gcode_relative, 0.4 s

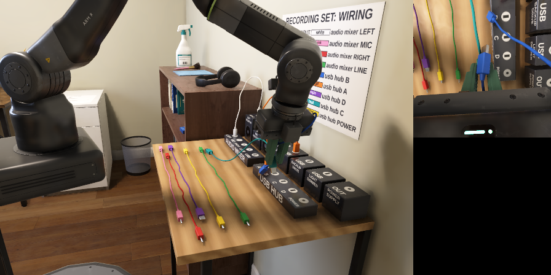R 479 -418 890, 9 27 -96, 95 -32 0, 15. Base. Camera 22 -835 1153, 51 79 -34, 84 -54 0

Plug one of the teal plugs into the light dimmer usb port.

G91 G1 X61.7 Y15.7 Z-22.8 A21.4 B-7.2 C-1.5 S0.0
M100 (base) 0.2 0.1 0.1
